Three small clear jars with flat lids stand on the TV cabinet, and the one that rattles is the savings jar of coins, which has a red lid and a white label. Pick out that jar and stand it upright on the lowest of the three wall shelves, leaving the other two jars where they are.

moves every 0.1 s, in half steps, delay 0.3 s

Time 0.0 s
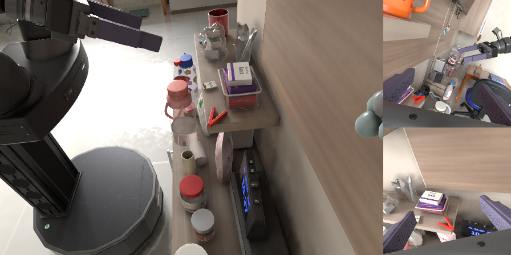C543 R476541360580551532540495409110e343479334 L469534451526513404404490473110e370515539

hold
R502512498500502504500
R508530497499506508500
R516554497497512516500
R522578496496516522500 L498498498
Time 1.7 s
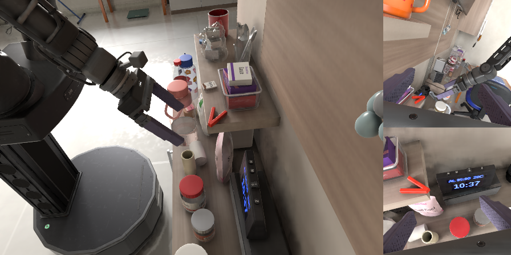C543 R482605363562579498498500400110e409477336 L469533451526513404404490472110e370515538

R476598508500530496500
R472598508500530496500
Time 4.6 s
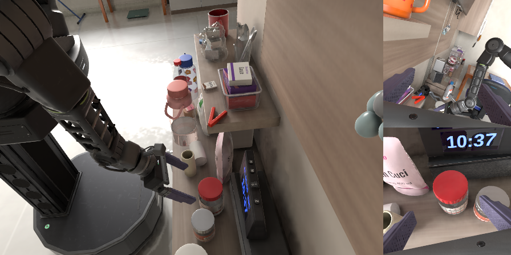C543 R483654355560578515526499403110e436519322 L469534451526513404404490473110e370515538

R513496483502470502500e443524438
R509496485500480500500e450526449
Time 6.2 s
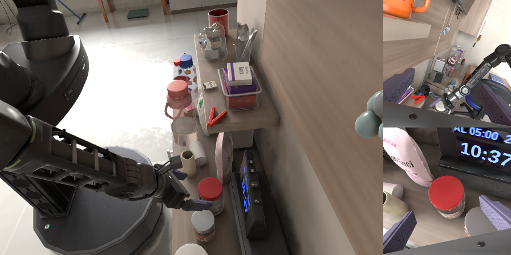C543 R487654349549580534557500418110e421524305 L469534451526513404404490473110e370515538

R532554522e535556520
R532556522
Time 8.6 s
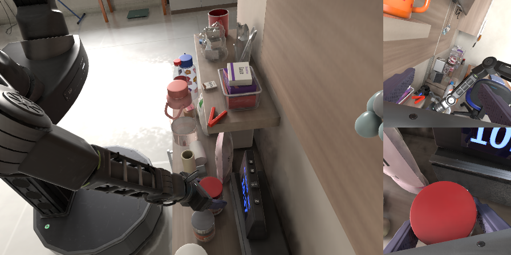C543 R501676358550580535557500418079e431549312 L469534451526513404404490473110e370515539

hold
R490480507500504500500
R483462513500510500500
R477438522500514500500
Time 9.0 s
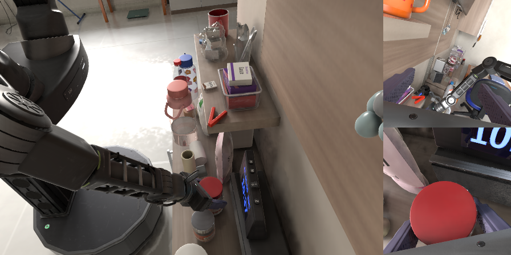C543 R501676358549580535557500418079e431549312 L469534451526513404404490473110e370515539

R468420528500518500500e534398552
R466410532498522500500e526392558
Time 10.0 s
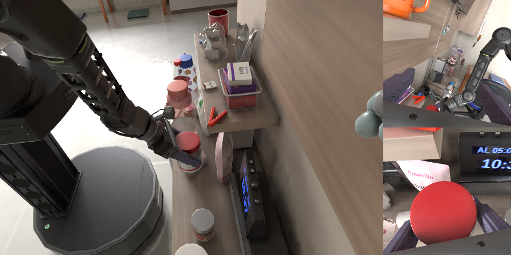C543 R486636376558580514524500403079e437502338 L469534451526513404404490473110e370515539

R488414561502514500500e454434557
R491414565502510498500
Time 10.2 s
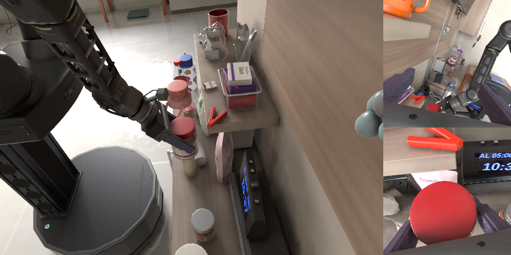C543 R484626382559580510517500401079e434494344 L469534451526513404404490473110e370515539

R495418569500506498500
R501422574500502500500
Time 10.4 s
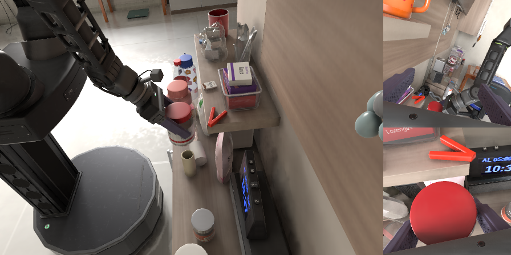C543 R482617388559580507511500401079e429486350 L469534451526513404404490473110e370515539

R510424578502498500500
R518432581502494500500
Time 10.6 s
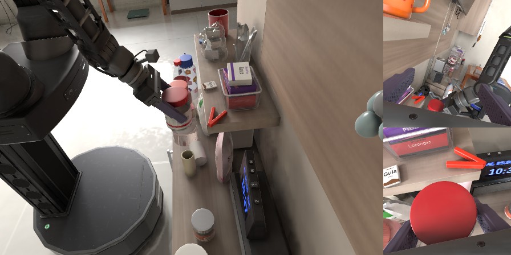C543 R482609395560580505509499400079e423480355 L469534451526513404404490473110e370515539

R524440585500490500500
R532452584500486498500
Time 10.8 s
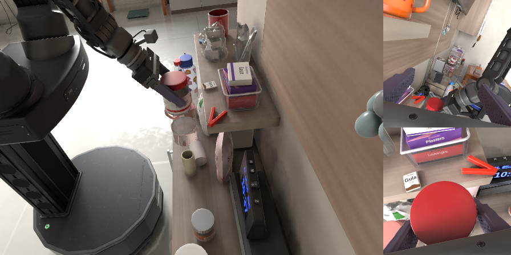C543 R482601404560580505509500400079e419476359 L469534451526513404404490473110e370515539

R538466580502484498500
R539480565502486498500
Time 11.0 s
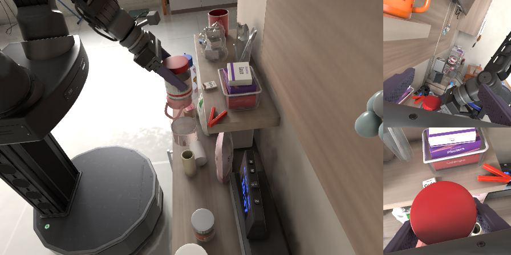C543 R485595413559580507512499401079e417475362 L469534451526513404404490473110e370515539

R536490550502488498500
R526494532502490500500
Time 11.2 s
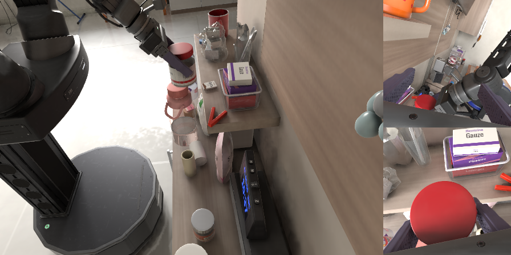C543 R488592420559580509517499401079e417475364 L469534451526513404404490473110e370515539

R515496519
R507496508
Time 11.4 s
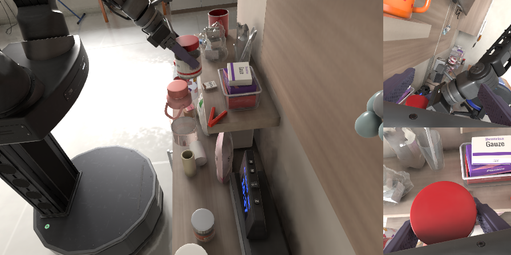C543 R494591428559580513523500403079e421477368 L469534451526513404404490473110e370515538

R500496502500498498500
R498496498
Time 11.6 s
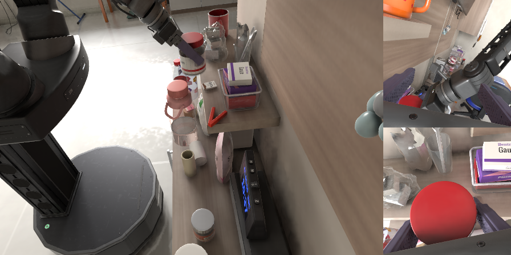C543 R496591430558580515525500403079e422478369 L469534451526513404404490473110e370515538

hold
hold
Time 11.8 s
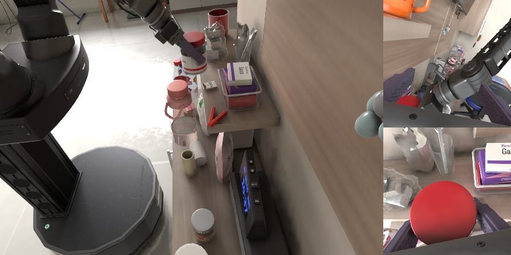C543 R496591431558580515525500403079e422479369 L469534451526513404404490473110e370515538

hold
R498496496
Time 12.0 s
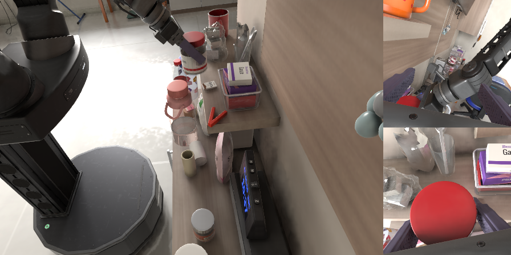C543 R496591431558580515526500403079e422479369 L469534451526513404404490473110e370515538

R498496494
hold
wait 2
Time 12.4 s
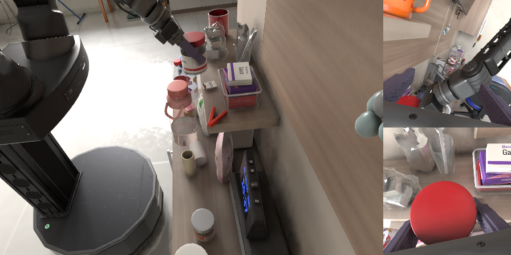C543 R496591431558580515526500403079e422479369 L469534451526513404404490473110e370515538

R516500505
R537504511
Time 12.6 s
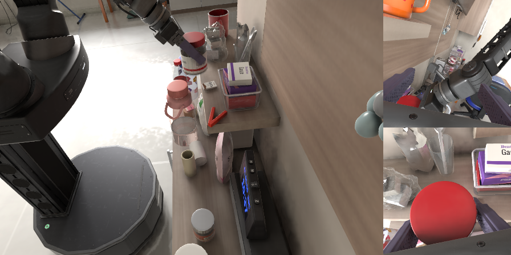C543 R496591430558580515526500403079e422479369 L469534451526513404404490473110e370515538

R553508516
R559508518
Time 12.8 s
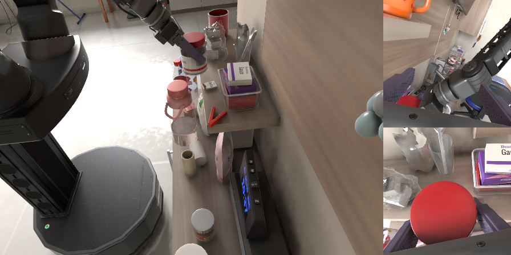C543 R497591431558580515526500403079e422478369 L469534451526513404404490473110e370515538

R553514516
R543520511
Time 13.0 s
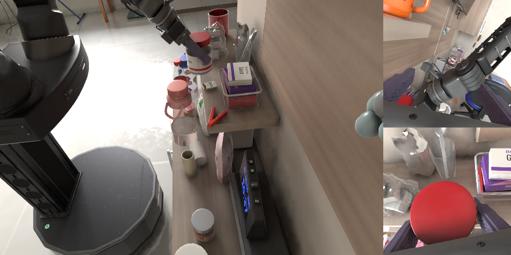C543 R504593433558580515525500403079e427482371 L469534451526513404404490472110e370515538

R527522506
R512522503
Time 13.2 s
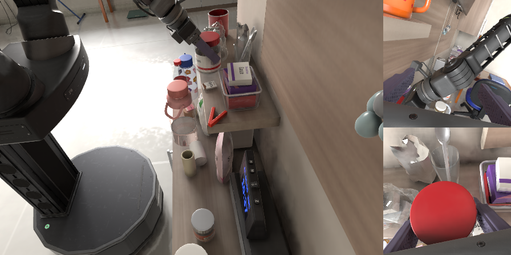C543 R509594435558580515525500403079e429484372 L469534451526513404404490472110e370515538

R504518502
R500512500
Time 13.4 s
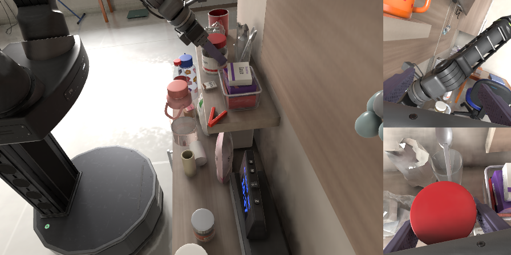C543 R514598436558580515525500403079e433489375 L469534451526513404404490472110e370515538

R498504498
hold
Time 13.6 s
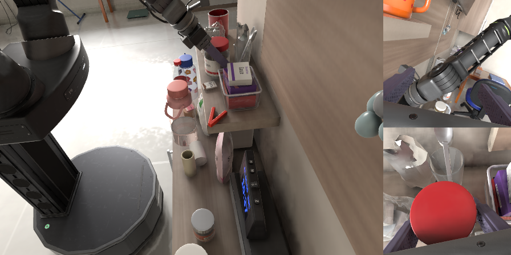C543 R515601436558580515526500403079e434491376 L469534451526513404404490473110e370515538

hold
R498502498500500500511
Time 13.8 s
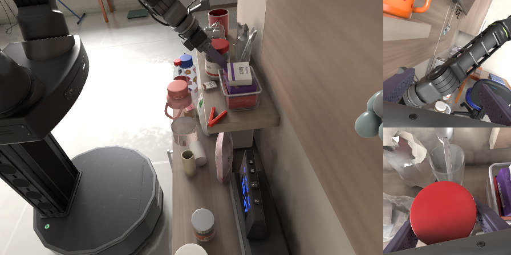C543 R515601437558580516526500403079e435491376 L469534451526513404404490473110e370515538

hold
hold
hold
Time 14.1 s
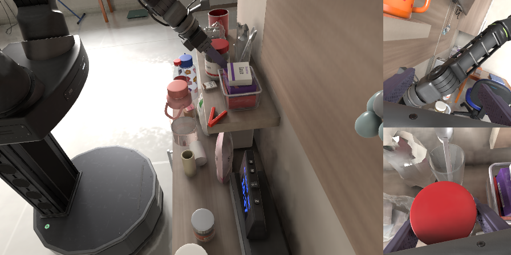C543 R515601436558580516526500403079e435491376 L469534451526513404404490473110e370515538

hold
hold
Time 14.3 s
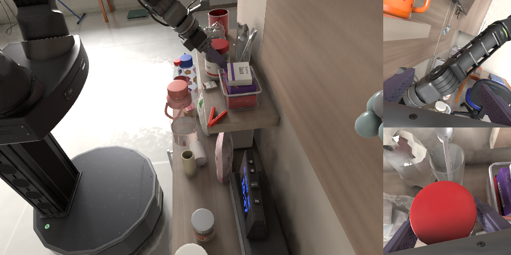C543 R515602436558580516526500403090e435491377 L469534451526513404404490473110e370515538

R492492497
R481480493
R467468490
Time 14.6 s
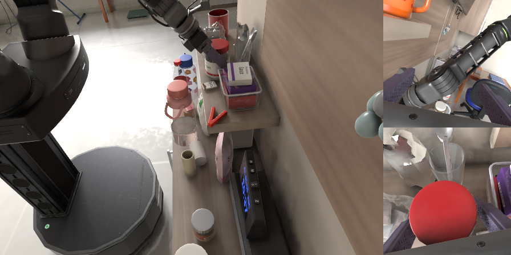C543 R515602436558580516526500403090e435491377 L469534451526513404404490473110e370515538

R453456487
R441450484
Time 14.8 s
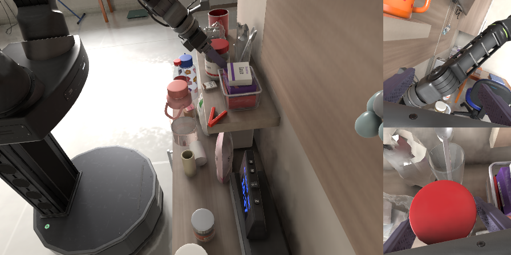C543 R514601436558580516526500403090e433489376 L469534451526513404404490473110e370515538

R432450481
R428458479
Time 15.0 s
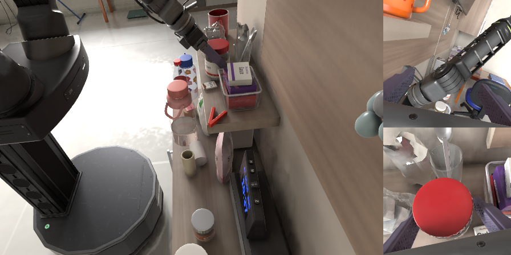C543 R510597435558580516526500403090e430485373 L469534451526513404404490473110e370515539

R426466479
R437476482
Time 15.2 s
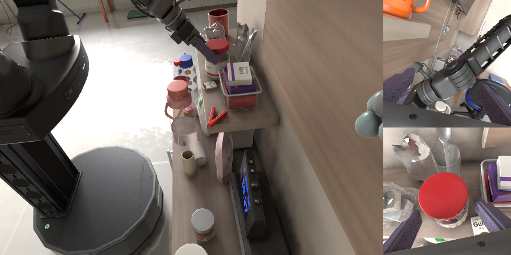C543 R503591433559580516526500403090e424480370 L469534451526513404404490473110e370515539

R457484485
R475492492
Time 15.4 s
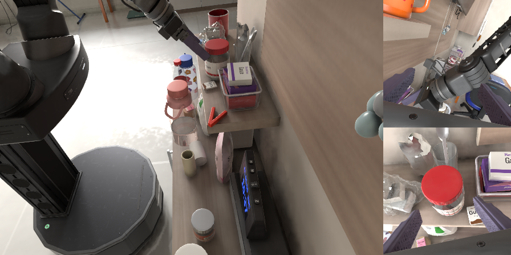C543 R497588432559579516526500403090e421478368 L469534451526513404404490473110e370515539

hold
R496498498
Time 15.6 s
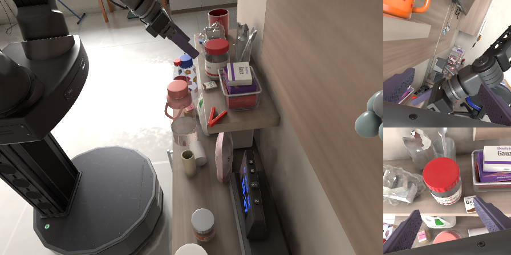C543 R489584430559579516526500403090e415474365 L469534451526513404404490473110e370515539

hold
hold
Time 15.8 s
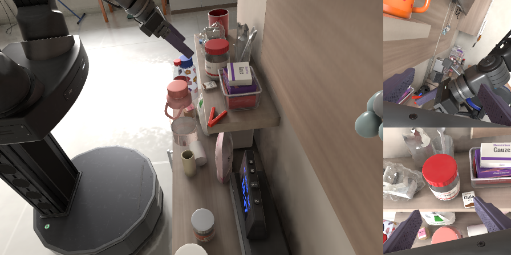C543 R487584429558580516526500403090e414473364 L469534451526513404404490473110e370515539

hold
hold
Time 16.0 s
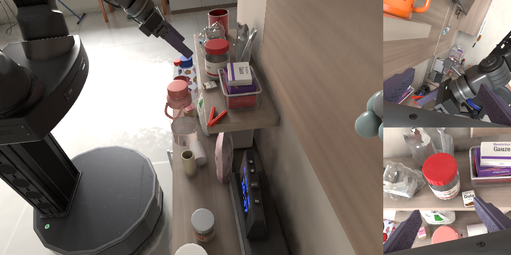C543 R487584429558580516526500403090e414473364 L469534451526513404404490473110e370515539

hold
hold
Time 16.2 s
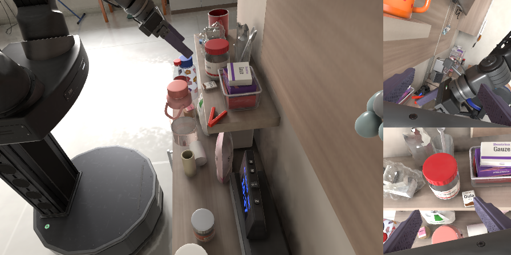C543 R487584429558580515526500403090e414473364 L469534451526513404404490473110e370515539

hold
hold
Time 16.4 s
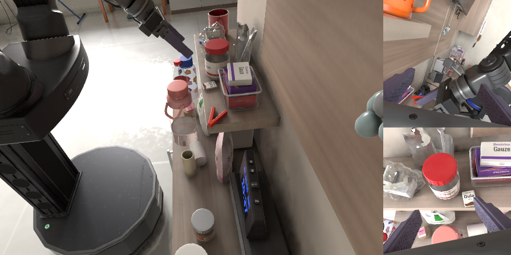C543 R487584429558580515526500403090e414473364 L469534451526513404404490473110e370515539

hold
hold
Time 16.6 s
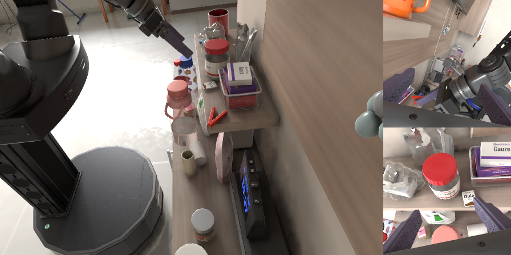C543 R487584429558580515526500403090e414473364 L469534451526513404404490473110e370515539

hold
hold
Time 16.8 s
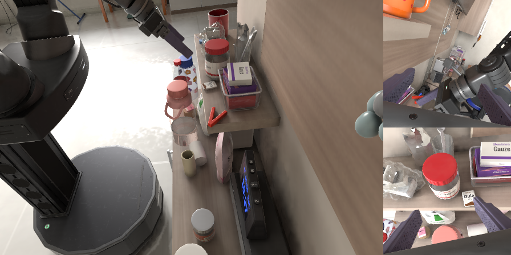C543 R487584429558580515526500403090e414473364 L469534451526513404404490473110e370515539

done
